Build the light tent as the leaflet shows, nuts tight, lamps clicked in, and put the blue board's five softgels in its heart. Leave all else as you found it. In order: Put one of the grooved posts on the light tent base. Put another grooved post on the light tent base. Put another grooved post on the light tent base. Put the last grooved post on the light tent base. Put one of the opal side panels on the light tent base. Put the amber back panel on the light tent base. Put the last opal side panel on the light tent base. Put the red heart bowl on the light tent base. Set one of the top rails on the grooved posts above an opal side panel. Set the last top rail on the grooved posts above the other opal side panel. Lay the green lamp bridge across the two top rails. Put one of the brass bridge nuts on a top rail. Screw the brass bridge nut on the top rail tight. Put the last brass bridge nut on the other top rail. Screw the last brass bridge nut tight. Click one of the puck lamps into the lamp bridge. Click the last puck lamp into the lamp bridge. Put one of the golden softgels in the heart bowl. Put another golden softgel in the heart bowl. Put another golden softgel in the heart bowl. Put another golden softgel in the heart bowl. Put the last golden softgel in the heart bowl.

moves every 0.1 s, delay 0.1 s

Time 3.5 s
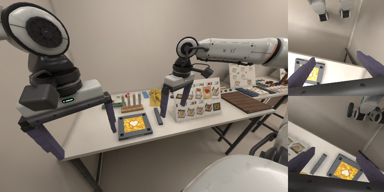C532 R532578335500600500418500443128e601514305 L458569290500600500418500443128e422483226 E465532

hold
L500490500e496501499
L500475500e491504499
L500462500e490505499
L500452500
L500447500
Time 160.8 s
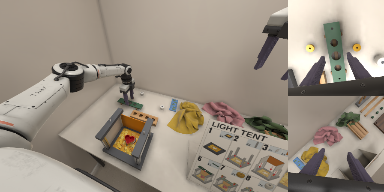C541 R609542325533594509527500404069e597503249 L469634382500600499538500592066e432545321 E522541

hold
hold
hold
L500509500
L499518500
L500519500
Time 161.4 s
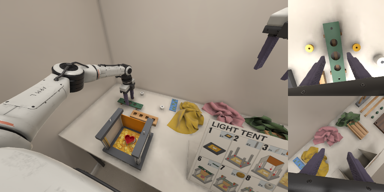C541 R609542325533594509527500404069e597503249 L469637382500600500539500592066e433547321 E522541

L500513500
L500506500
L500501500
hold
L500500500500500501460
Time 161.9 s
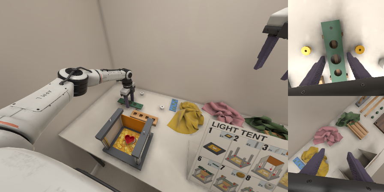C541 R609542325533594509527500404069e597503249 L469641382500600500539500592066e433549321 E522541

L500500500500500500460
L500500500500500500460e502497501
hold
L500500500500500500460
L500500500500500500490
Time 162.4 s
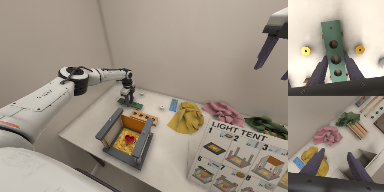C541 R610542325533594509527500404069e597503249 L469641382500600500539500592047e434548321 E522541

L500500500500500500490
L500500500500500500490
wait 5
L500488500
L500474500
L500460497
L501453493
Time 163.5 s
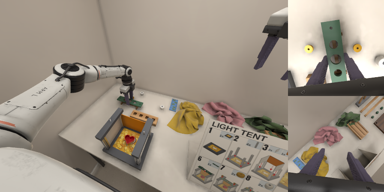C541 R609542325533594509527500404069e597503249 L469631382500600500539500592047e430543321 E522541

L502451484e479466496
L502454474
L503460464
L504467457
L504471454
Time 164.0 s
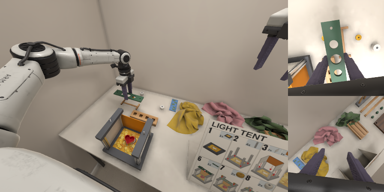C541 R609543325533594509527500404069e598503249 L471608366500600501539499592047e415527317 E522541

L505473452e478483488
L505474451e481484488
L505474451e484486489
L505474451e486487489
L505474451499499500500
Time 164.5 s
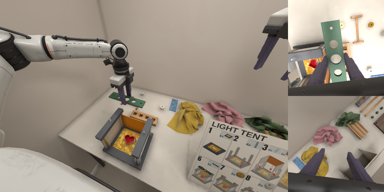C541 R609542325533594509527500404069e597503249 L473593340500600501539499592047e404518310 E522541

L505474451
L505475452
L505481451e498488494
L505491452e500489495
L504509463e502497500
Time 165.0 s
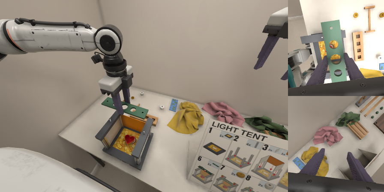C541 R609542325533594509527500404069e597503249 L476582313500600502538499593047e401512305 E522541

L503524477e503505504
L502531488e504509506
L501529495
L501516499
L500505500
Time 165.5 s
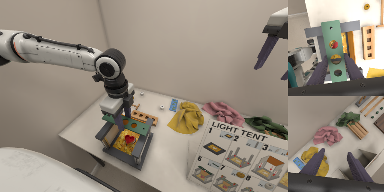C541 R609542325533594509527500404069e597503249 L476595307500600500538500593047e402516308 E522541

L500500500
hold
hold
L500502500
L500505500
L500507500
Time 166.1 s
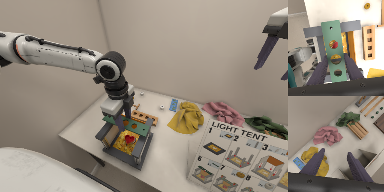C541 R609542325533594509527500404069e597503249 L476596307500600500538500593047e402517308 E522541

L500506500
L501505500
L501505500
L500503500
hold
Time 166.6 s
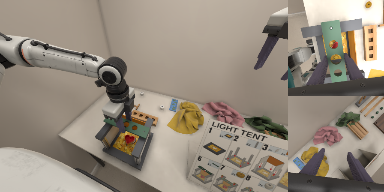C541 R609542325533594509527500404069e597503249 L477599307500600500538500592047e403518309 E522541

hold
L500504500
L500509500
L500510499
L500508500
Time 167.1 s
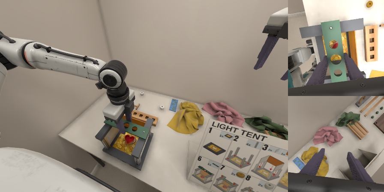C541 R609542325533594509527500404069e597503249 L477602306500600500538500593047e403519309 E522541

L500504500
L500501500
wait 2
L500501500500499500515
hold
L500501500500500500500
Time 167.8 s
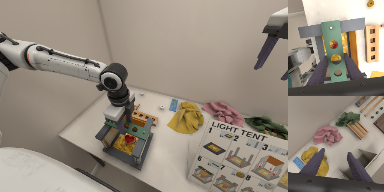C541 R609542325533594509527500404069e597503249 L477603307500600500537500593051e403519310 E522541

hold
hold
hold
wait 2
L500488500
L499477502500498500481e497489494
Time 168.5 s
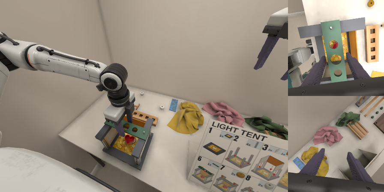C541 R609542325533594509527500404069e597502249 L477600307500600500537500593062e403519309 E522541

L495478512500486500500e493489492
L491484522500472500500
L489491528500464500500
L488497531500461500500
L488499533500461500500
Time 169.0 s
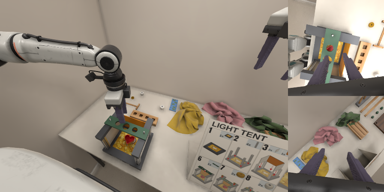C541 R609542325533594509527500404069e597502249 L472593318501600500486500599043e398517306 E522541

L487500533500460501500e497499498
L487501532500460501500e498497498
L488500532501460500500e499499499
L488499532501460500500
L487500532501460500500
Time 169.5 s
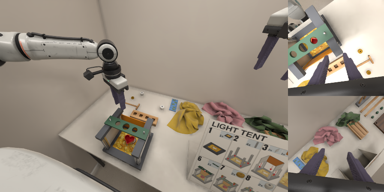C541 R609542325533594509527500404069e598503249 L465594336500600500421501561043e397517305 E522541

L487500532500460501500
L488500532500460501500e506497503
L488500532501460500500e507496503
L488501532501460500500e507499504
L487505532501461500500e509501506
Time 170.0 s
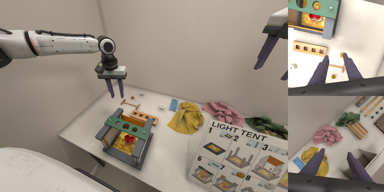C541 R610542325533594509527500404069e598503249 L458594354500600499401500488043e400517307 E522541

L488510531501462500500e509507508
L491520526501469500500e507515509
L493531518500477500500
L495536511501486500500
L498537505501494500500
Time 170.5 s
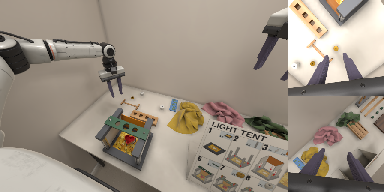C541 R609542325533594509527500404069e598503249 L453607366500600499420500440043e405524311 E522541

L500537501
L500537501
L500537501e505513504
L500537500e506512504
L500534500e506513504
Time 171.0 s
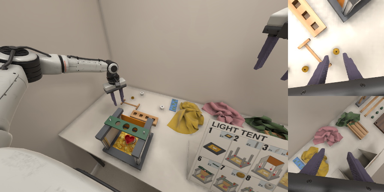C541 R610542325533594509527500404069e597503249 L453627367500600499421500439043e408532314 E522541

L500529500e504515503
L500517500e501511501
L500505500
hold
hold
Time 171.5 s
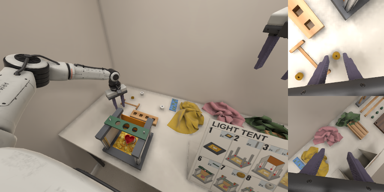C541 R610542325533594509527500404069e597502249 L453635367500600500421500439043e409536315 E522541

hold
hold
L500509500
L499517500
L499516500
L500511500
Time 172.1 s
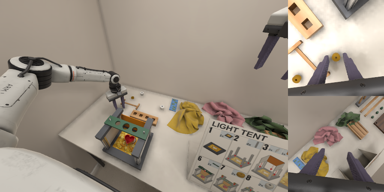C541 R609542325533594509527500404069e597502249 L453640367500600500421500439043e410539316 E522541

L500506500
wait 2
L500500500500500500460
L500500500500500500460
L500500500500500500460
hold
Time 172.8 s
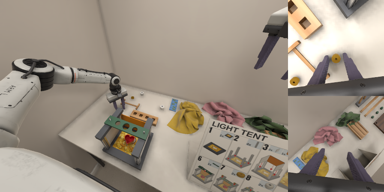C541 R609542325533594509527500404069e597502249 L453642367500600500421500439037e410540316 E522541

L500500500500500500463
hold
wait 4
L500489500
L500476500
L500465500
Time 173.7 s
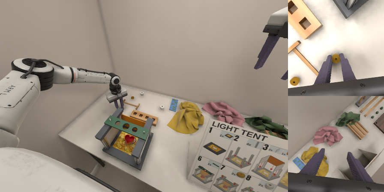C541 R609542325533594509527500404069e597502249 L453638367500600500421500439024e409537315 E522541

L500458499e492479495
L501452499e494476495
L501450498
L505452493499499500500
L510455487500498500500
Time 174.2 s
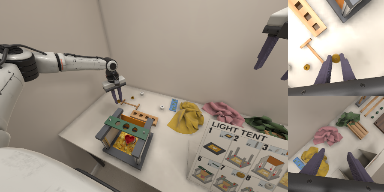C541 R610542325533594509527500404069e597503249 L453614366500600500421500439024e404526312 E522541

L517463478500497501500
L524472470499496501500
L529481465499495500500e504485498
L530487462499495500500
L529488460499495500500
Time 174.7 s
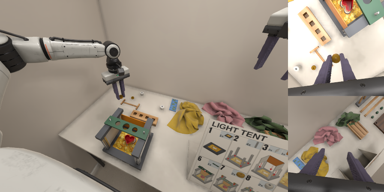C541 R609542325533594509527500404069e597502249 L465598351500600500426500433024e404518310 E522541

L529488460500494499500
L528488459500494499500
L527487458499494499500e512485500
L526488458499495500500e515483500
L525489458499495500500e517485501
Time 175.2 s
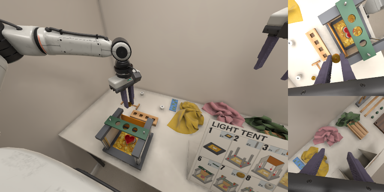C541 R609542325533594509527500404069e597503249 L481591328500600501434501425024e410511310 E522541

L524490457499495500500e518486501
L523491456499495499500e520485500
L522496457499496499500
L520503461499496500500
L515513472499497500500
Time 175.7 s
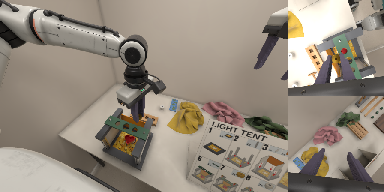C541 R609542325533594509527500404069e597503249 L494587305500600500440500420024e422503310 E522541

L509518484
L503513493
hold
hold
hold
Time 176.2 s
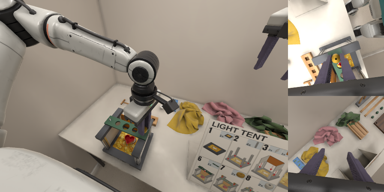C541 R609542325533594509527500404069e597503249 L497593298500600500442500419024e426504312 E522541

L500503501500492500500
L500506501500486500500
L501506501501489500500
L500506500501494500500
L500506500500497500500
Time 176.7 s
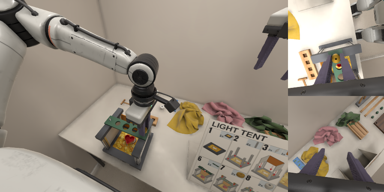C541 R609542325533594509527500404069e597503249 L497595298500600500455500411024e427504312 E522541

L500506500
L500506500
L500505500
L500503500
hold
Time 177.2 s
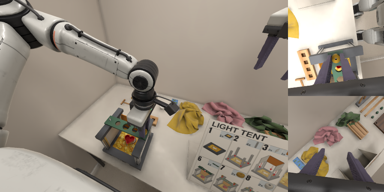C541 R609542325533594509527500404069e597503249 L497598298500600500456500410024e427506313 E522541

hold
L500502501500524500500e500502501
L500502501500547500500
L499502500500555500500
L499502500500556500500e498511504
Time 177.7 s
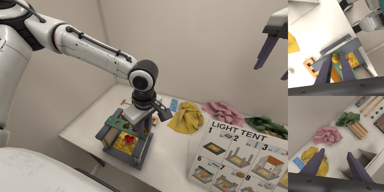C541 R609542325533594509527500404069e597503249 L497598298500600500415500447024e427509314 E522541

L500502500500556500500
L500502500500556500500
L500502500500556500500e499510504
L500502500500556500500
L500502500500556500500e498508503
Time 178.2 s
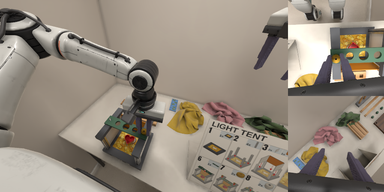C541 R609542325533594509527500404069e597503249 L497598298500600500412500548024e426514316 E522541

L499502500500556500500
L499502500500556500500e499508502
L500502500500556500500
L500502500500556500500
L499502501500556500500e499507502
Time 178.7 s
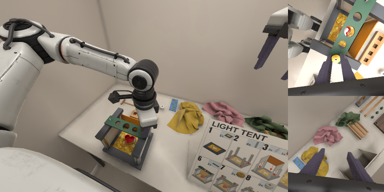C541 R610542325533594509527500404069e597502249 L497598298500600500498500600024e425518317 E522541

L499502500500557500500
L500502500500557500500
L500502500500556500500e499507502
L499502501500556500500
L499502500500556500500
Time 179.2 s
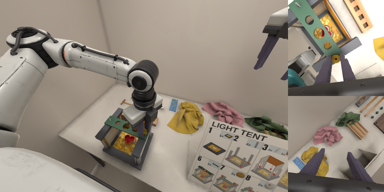C541 R609542325533594509527500404069e597503249 L497598299500600500587500550024e425522318 E522541

L500502500500556500500e500505501
L500502500500556500500
L500502500500556500500
L499501501500556500500e500506501
L500501501500556500500
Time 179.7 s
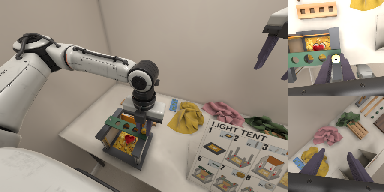C541 R609542325533594509527500404069e597503249 L497598298500600500586500449024e425525319 E522541

L500501500500556500500
L500501500500556500500e501503500
L500500500500556500500
L500500500500552500510
L500500500500532500508
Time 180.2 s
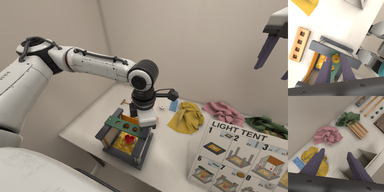C541 R610542325533594509527500404069e597502249 L497598298500600500499500400024e425528319 E522541

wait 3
L500500500500500500500
hold
hold
L500500500500476500500
L500500500500453500500e500494499
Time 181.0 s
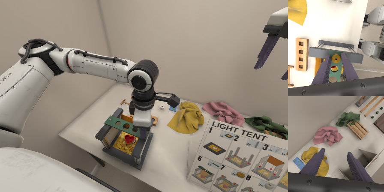C541 R609542325533594509527500404069e597502249 L497598298500600500495500400032e425528319 E522541

L500500500500446500500
L500500500500445500500
L500500500500445500500e500493499
L500500500500445500500
L500500500500445500500
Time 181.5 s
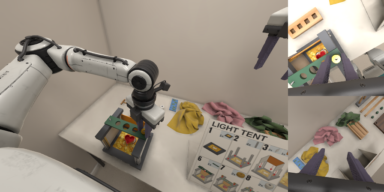C541 R609542325533594509527500404069e597502249 L497598298500600500583500445032e425525319 E522541

L500500500500445500500e499495499
L500500500500444500500
L500500500500445500500e501492498
L500500500500445500500
L500500500500445500500
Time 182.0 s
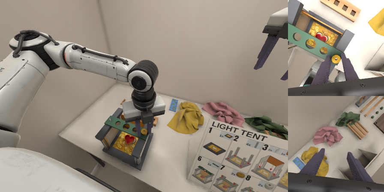C541 R609542325533594509527500404069e597503249 L497598299500600500589500545032e425521318 E522541

L500500500500445500500e501492498
L500500500500445500500
L500500500500445500500
L500500500500445500500e501492498
L500500500500445500500
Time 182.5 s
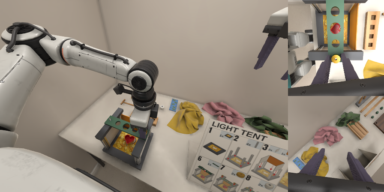C541 R609542325533594509527500404069e597502249 L497598298500600500504500600032e425517317 E522541

L500500500499445500500
L500500500499445500500e501491497
L500500500500444500500
L500500500500445500500
L500500500500445500500e501491497
